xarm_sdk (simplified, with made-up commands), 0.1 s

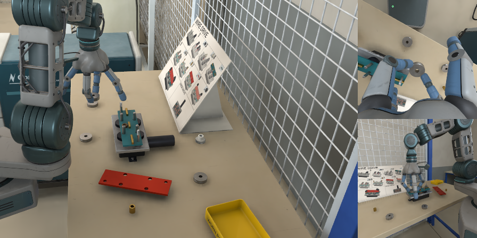R 418 159 132, 0 -1 -100, 62 79 -1, 34, tips 0 -27 157, 100 0 155, 0 26 157, -97 0 156. Base. Camera 24 -908 773, 48 69 -54, 84 -54 6
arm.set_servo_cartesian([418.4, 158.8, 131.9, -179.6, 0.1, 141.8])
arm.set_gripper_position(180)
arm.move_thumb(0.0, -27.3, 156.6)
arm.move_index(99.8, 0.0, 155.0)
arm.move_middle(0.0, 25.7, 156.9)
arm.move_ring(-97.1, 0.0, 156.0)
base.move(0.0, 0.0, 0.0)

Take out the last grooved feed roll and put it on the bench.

arm.set_servo_cartesian([414.6, 180.0, 126.3, -180.3, -0.1, 147.8])
arm.set_gripper_position(102)
arm.move_thumb(0.0, -17.8, 152.9)
arm.move_index(100.1, 0.0, 154.9)
arm.move_middle(0.0, 11.3, 150.9)
arm.move_ring(-97.4, 0.0, 156.0)
